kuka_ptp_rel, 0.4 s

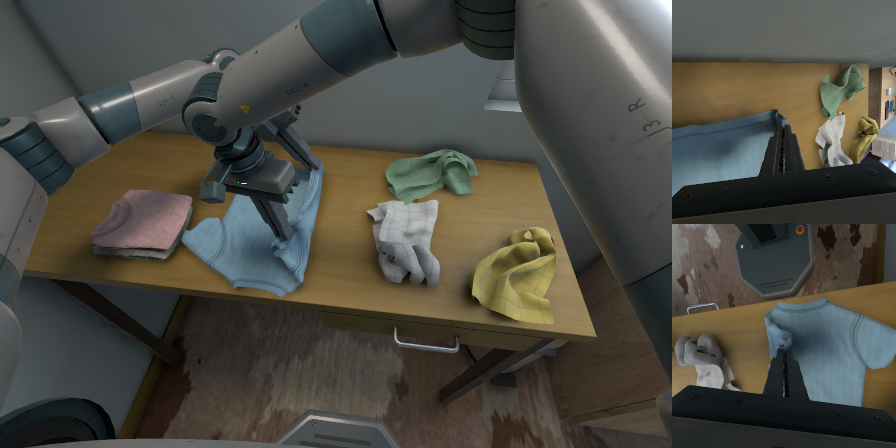R joints 109 -15 -117 88 -68 71 -71, 475 154 914, 0 -20 -98, 28 94 -19, 4. L joints 72 39 -75 83 -76 68 -143, 683 133 894, 0 -59 -81, 0 -81 59, 4. Torso joints 697. Base. Head 7 53. Camera 130 12 1414, 60 7 -80, 12 -99 0

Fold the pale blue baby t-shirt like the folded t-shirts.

R: PTP_REL {A1 -5.72, A2 -1.69, A3 2.59, A4 -5.47, A5 -4.28, A6 3.43, A7 13.44}
R: GRIP(0.0)
L: PTP_REL {A1 -5.06, A2 1.31, A3 4.10, A4 -3.04, A5 6.52, A6 -1.90, A7 -8.81}
L: GRIP(5.9)
